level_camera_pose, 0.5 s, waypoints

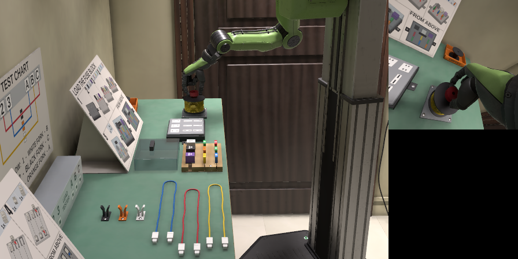R -15 634 1974, 0 100 0, -96 0 27, 14, tips 5 26 125, 26 66 125, 7 45 69, -10 42 62. Base. Camera 1527, -1 37 93, 100 2 0
R496659744500600500404500527014t500500500i500500500m500500500r500500500 B500500500

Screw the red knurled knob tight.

R496659744501600500404500528003t510497500i489505500m500500499r500500499
